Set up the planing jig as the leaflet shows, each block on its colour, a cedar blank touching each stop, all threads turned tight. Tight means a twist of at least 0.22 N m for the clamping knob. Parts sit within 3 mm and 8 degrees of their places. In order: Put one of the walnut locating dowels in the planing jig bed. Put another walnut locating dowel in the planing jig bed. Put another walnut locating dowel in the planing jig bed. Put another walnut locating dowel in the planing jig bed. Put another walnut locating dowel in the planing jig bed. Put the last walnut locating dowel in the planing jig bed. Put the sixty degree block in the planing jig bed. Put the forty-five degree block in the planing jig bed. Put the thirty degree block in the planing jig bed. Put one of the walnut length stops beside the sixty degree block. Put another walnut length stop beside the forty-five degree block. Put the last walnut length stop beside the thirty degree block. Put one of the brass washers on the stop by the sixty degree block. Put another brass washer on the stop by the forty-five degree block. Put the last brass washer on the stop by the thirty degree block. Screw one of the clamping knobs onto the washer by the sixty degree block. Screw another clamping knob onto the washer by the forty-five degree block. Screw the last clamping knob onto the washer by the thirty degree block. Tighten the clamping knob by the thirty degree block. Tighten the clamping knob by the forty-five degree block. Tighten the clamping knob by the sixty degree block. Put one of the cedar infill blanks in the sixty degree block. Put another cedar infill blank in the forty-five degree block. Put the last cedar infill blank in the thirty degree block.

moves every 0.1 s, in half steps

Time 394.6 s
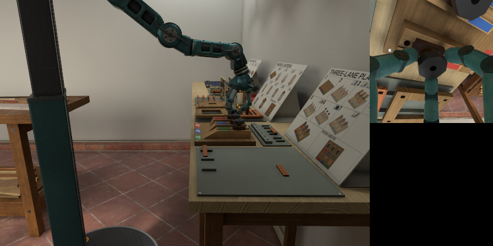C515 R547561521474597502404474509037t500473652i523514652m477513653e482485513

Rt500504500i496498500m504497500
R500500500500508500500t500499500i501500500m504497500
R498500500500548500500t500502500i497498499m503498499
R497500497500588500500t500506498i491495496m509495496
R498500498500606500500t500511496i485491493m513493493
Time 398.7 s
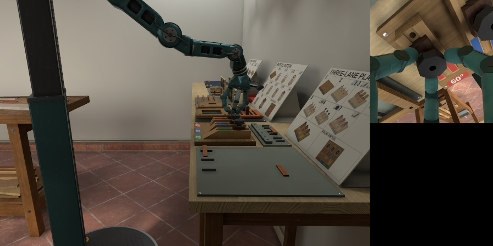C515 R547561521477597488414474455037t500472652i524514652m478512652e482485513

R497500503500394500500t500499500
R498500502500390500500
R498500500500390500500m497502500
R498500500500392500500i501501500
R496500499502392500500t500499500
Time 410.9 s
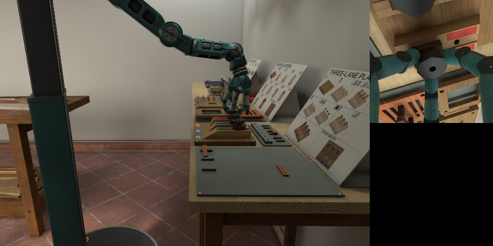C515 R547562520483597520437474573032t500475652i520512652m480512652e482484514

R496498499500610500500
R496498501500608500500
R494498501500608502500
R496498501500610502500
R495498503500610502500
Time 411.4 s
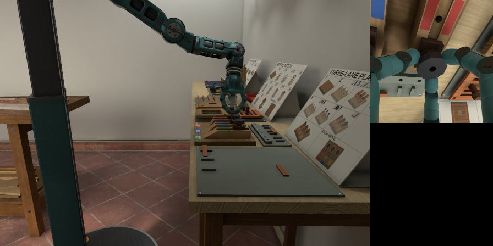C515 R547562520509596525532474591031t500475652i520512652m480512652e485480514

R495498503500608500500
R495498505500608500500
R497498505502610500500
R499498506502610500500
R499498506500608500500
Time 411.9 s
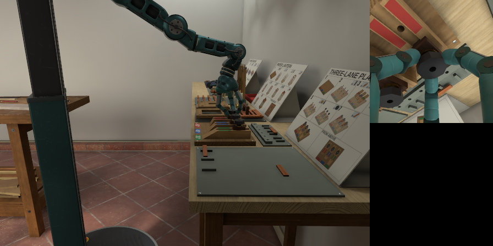C515 R547562520526596505595474518031t500475652i520512652m480512652e487478514

R501498506500608500500
R501498506502610500500
R501498506502610498500i486491494m513492494
R503498505502610498500i486491494m513492494
R503498505502608498500i486490493
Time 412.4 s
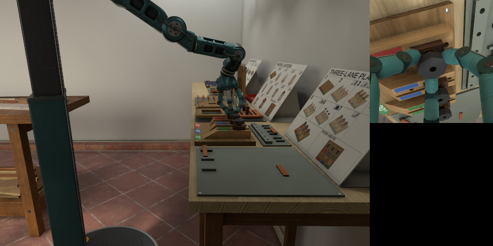C515 R547562521517596480563474427032t500476652i521512652m480512652e486480513

R505498505500610500500i486490493m513492494
R505498503500610500500i486490493m513492494
R506498501500608498500i486490493m513492494
R504498501500608498500i486490493m513492494
R504498499500610498500i486490493m513492494
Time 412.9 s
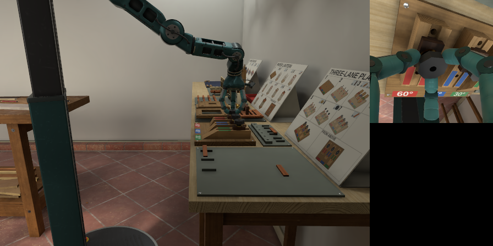C515 R547562521491596475469474409031t500476652i521512652m480512652e484482512

R504498499498610498500i486490493
R504498499498610498500i486490493
R502498498498602498500i486490493
R502498498498564498500i486490493m512492494
Ri485489493
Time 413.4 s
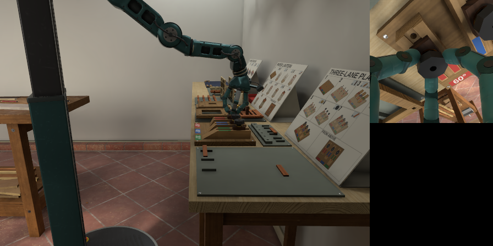C515 R547562521475597492409474468031t500476652i521512652m480512652e482485513

Ri486489493m512492494
Ri486489493
Rt500508497i489492495m509494496
Rt500503499i496497499m503498499
Rt500499500i501500500m499500500
Rt500499500m499501500
R500500500498492500500t500498500i501501500m498501500
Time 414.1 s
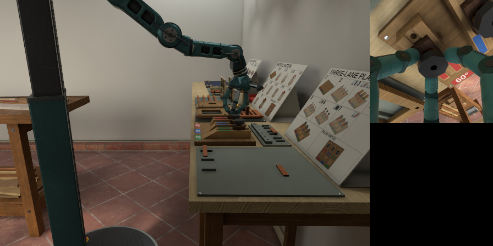C515 R547562521476597492409474468035t500474652i523513653m479512652e482485513

R498500500500454502500t500497500i501501500m498501500
R498500502500412502500t500497500i502501499m497502500
R498500502500392500500t500498500i502501499
R498500502500390498500
R498500500500390500500i502501500m499501500
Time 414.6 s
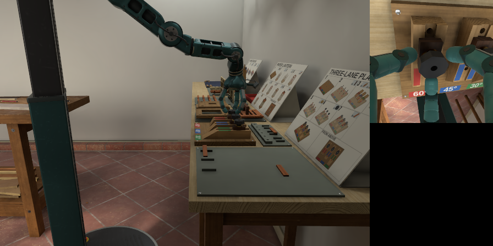C515 R547562521491596475465474410041t500471652i526515652m475514652e483484512

R496500499500392500500t500499500i501501500m499501500
R496500499502392500500
R496502499500390502500
R498498498500390500500
R498498498500390500500
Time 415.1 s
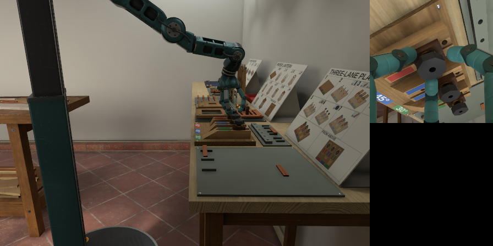C515 R547562521517596480560473425043t500470652i527515652m474515652e485480513

R497500497500392502500m499500500
R497498497500392502500t500499500
R498498498500390500500
R498500498500390500500
R498500498500392500500
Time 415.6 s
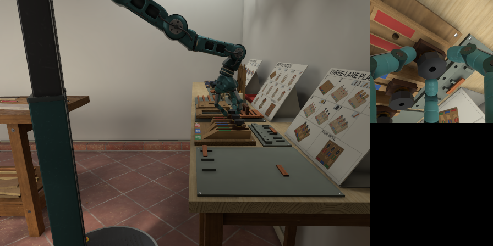C515 R547562520526596505595474515044t500470652i527515652m474515652e487478513

R500500498498392500500
R502500498498390500500
R502500498500390502500
R502500498500390500500
R504500499498392500500
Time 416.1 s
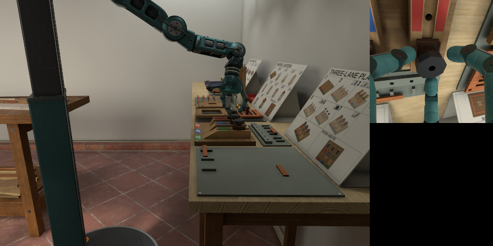C515 R547562520509596525535473590045t500470652i527515652m474515652e486479514

R502500500498392500500
R504498501500392500500
R502500500500390500500
R503500503500390498500
R503502503500392498500
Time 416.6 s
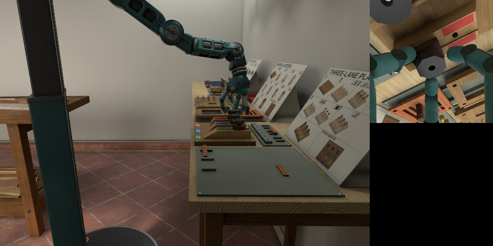C515 R547562521483596521439473575045t500470652i527515652m474515652e484482514

R502500502500392498500
R502500502500392500500
R502500502500398500500
R502500500500436498500
R500502498500478498500
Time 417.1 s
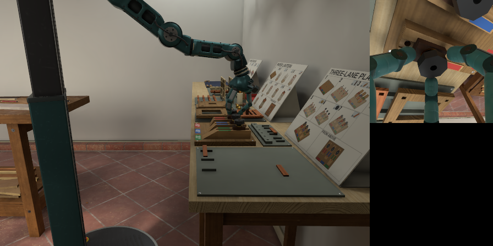C515 R547562521474597502404474509045t500470652i527515652m474515652e482484513

hold
hold
Rt500502500i498499500m502499500
Rt500504500i496498500m504498500
hold
Rt500504500i496498500m504498500
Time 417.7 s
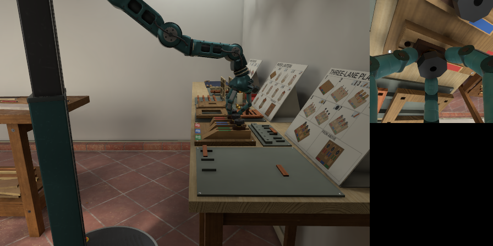C515 R547562521474597502404474508038t500473652i524514652m477514652e482484513

Rt500504500i496497500m504498500
R500500500500508500500t500504501i500500499m504498500
R498500500500548500500t500501500i498499499m501499499
R498500498500588500500t500506498i490494496m509495496
R498500498500606500500t500512494i484491493m515491492
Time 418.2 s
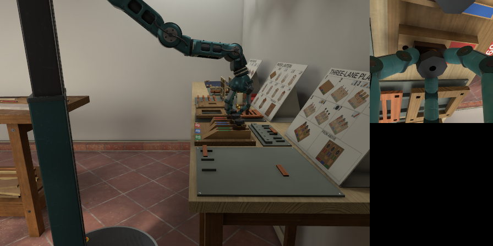C515 R547562521477597511412474541034t500474653i522513652m479512652e482484513

R497500497500610502500t500514493i484490492m516491492
R491500496500610502500t500517492i480488490
R490500498500610502500i478487489m516491492
R490500500500610502500
R491498502500610502500i479487489
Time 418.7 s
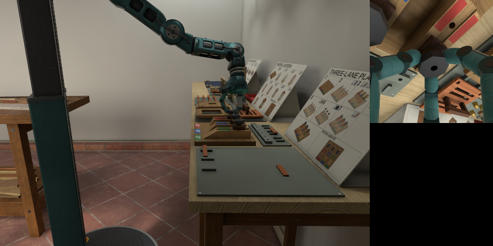C515 R548562520499596526491474596030t500477651i522513652m481511651e484482514

R491498504500610502500i479487489
R491498504502610502500i479487489
R492498507502608502500
R494498509502610502500
R496498509502610500500
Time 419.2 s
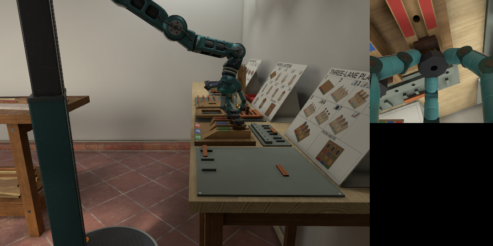C515 R547562520522596514579474555030t500477651i522513652m481511651e487478514

R498498510502610500500
R500498510502608500500i479486489
R502498511504608501500i479486489
R502498511504610499500i479486488
R504498509502610498500i479486489m517491492
